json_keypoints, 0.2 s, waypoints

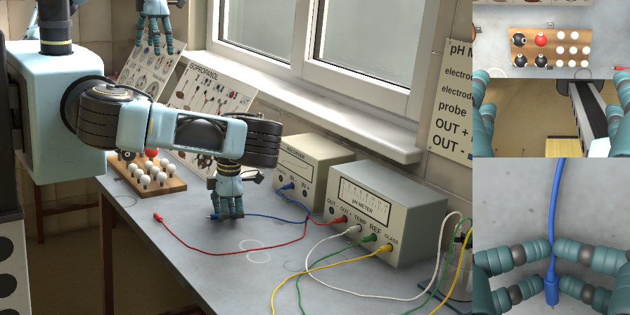R 434 -67 -7, 1 0 -100, -27 -96 0, 0, tips 19 -7 110, 19 9 110, -19 14 109, -19 -14 109. L 380 266 377, 0 0 -100, 0 -100 0, 112, tips 19 66 131, 19 -66 131, -19 -66 131, -19 66 131. Base. Camera -249 -1173 663, 50 79 -36, 85 -52 5
{"right": {"points": [432.9, -67.0, 112.8, 436.4, -57.5, -7.2, 431.1, -76.8, -7.2], "thumb": [18.6, -7.1, 109.7], "index": [18.6, 9.1, 109.6], "middle": [-18.6, 14.5, 108.6], "ring": [-18.6, -14.4, 108.6]}, "left": {"points": [380.2, 265.9, 496.8, 380.0, 200.0, 376.8, 380.0, 331.7, 376.7], "thumb": [18.6, 66.1, 131.0], "index": [18.6, -66.1, 131.1], "middle": [-18.6, -66.1, 131.1], "ring": [-18.6, 66.1, 131.0]}, "base": [0.0, 0.0, 0.000]}

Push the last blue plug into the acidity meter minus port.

{"right": {"points": [433.6, -66.7, 109.7, 436.0, -57.9, -10.3, 430.8, -77.2, -10.2], "thumb": [18.6, 1.9, 101.7], "index": [18.6, -4.9, 97.6], "middle": [-18.6, -0.5, 98.6], "ring": [-18.6, 0.6, 98.6]}, "left": {"points": [380.7, 265.3, 497.0, 380.6, 199.5, 377.0, 380.6, 331.2, 377.1]}}
